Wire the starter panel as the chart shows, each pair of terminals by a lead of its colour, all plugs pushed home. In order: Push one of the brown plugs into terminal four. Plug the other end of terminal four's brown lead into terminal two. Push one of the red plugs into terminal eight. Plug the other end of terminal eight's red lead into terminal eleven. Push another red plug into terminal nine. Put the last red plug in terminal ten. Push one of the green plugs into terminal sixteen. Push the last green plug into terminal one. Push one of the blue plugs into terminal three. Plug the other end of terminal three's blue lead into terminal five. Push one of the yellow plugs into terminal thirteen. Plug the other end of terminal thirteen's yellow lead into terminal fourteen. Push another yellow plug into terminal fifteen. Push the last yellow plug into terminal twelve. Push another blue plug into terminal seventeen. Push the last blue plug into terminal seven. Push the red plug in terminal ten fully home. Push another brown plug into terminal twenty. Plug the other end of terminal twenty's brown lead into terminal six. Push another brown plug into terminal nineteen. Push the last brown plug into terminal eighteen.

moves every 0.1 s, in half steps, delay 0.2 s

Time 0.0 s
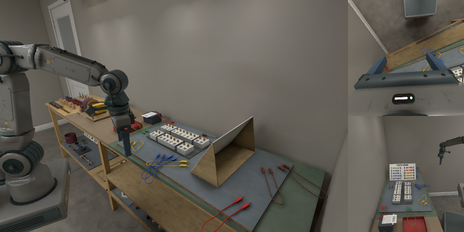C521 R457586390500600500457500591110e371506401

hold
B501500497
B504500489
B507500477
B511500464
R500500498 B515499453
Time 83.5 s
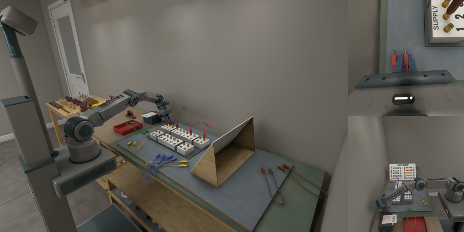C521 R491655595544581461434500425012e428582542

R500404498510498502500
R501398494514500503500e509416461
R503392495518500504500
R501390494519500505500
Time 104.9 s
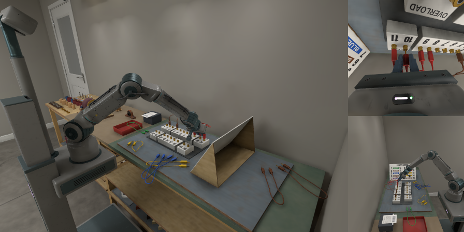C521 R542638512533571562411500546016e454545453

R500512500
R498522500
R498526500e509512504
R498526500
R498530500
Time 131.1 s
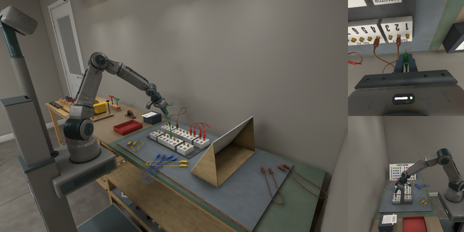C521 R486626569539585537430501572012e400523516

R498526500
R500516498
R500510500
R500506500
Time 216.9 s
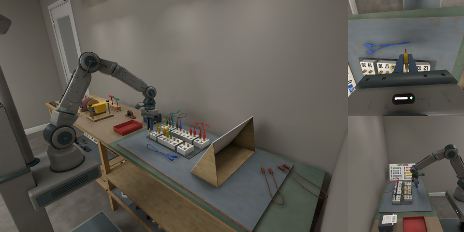C521 R462624510501599489426508567012e394517483

R512488554531504474500
R512492562531502474500
R513496565531500474500
R513498567531498474500
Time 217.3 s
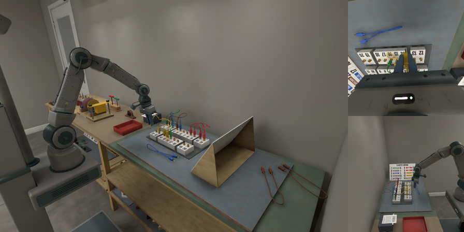C521 R464620520519598510431506572012e389514479

R515498567533498475500
R515502565530498476500
R513522559528496478500
R509544547523496481500
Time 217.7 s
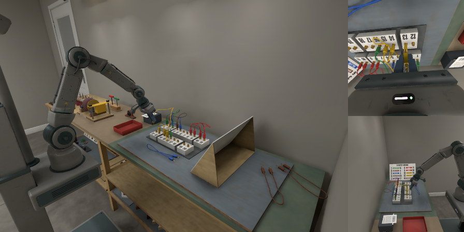C521 R467620535536588532431502572012e390513477

R506552526513500489500
R500546510
R498534501
R500524498
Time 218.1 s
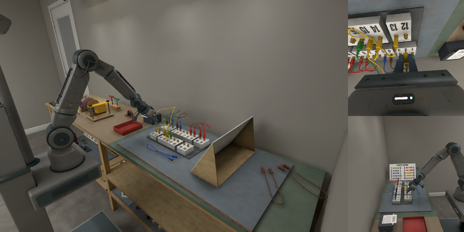C521 R469628543544579543431500572012e401517476

R500516498
R500510500
R500506500
R500504500
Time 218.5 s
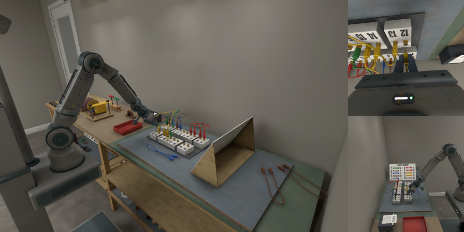C521 R468633543544579543430500572012e404519476

hold
hold
hold
R500506502
R500512502
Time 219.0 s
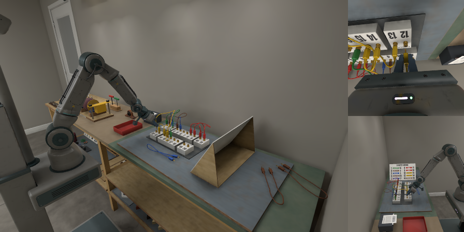C521 R468634543544579543430500572012e405519476

R500514502
R500512500
R500510500
R500516500
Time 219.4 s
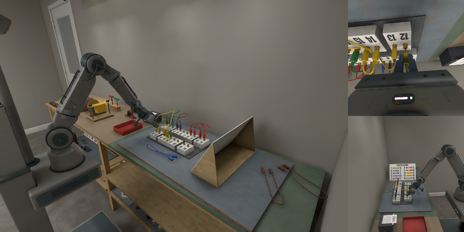C521 R468636543544579543430500572012e406521477

hold
hold
R500504500
R500496500497500503500
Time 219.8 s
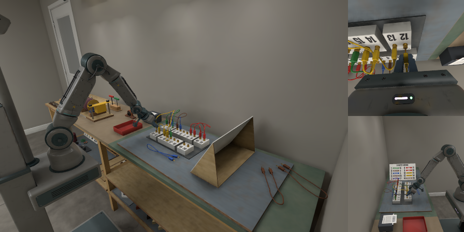C521 R468636543545578544430500572012e407521476

R500494498492500508500
R500494498489500512500
R500500500491500510500
R500506500
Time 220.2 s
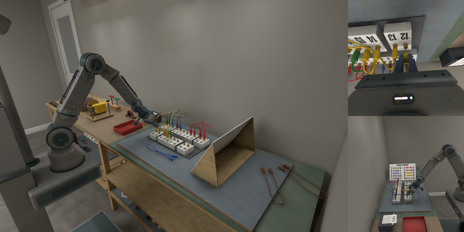C521 R468635543540582540430500572012e403520480

R498510500
R500510500
hold
hold
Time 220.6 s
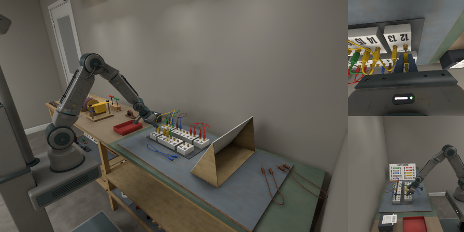C521 R468637543539584538430500572012e403521482

hold
R500512500
R500520500
R500526500
